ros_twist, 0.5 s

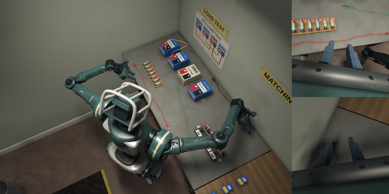R 526 -589 102, -12 -68 -72, -98 -2 18, 39. L 378 255 224, 43 -51 -74, -76 -65 0, 30. Base. Camera -229 -429 1471, 36 35 -87, 59 -81 -9

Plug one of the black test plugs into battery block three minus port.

right_twist: {linear: {x: 0.036, y: -0.038, z: -0.072}, angular: {x: -0.07, y: -0.42, z: -0.44}}
right_gripper: {position: 0.039}
left_twist: {linear: {x: 0.000, y: 0.000, z: 0.000}, angular: {x: 0.00, y: 0.00, z: 0.00}}
left_gripper: {position: 0.030}
cmd_vel: {linear: {x: 0.000, y: 0.000}, angular: {z: 0.000}}
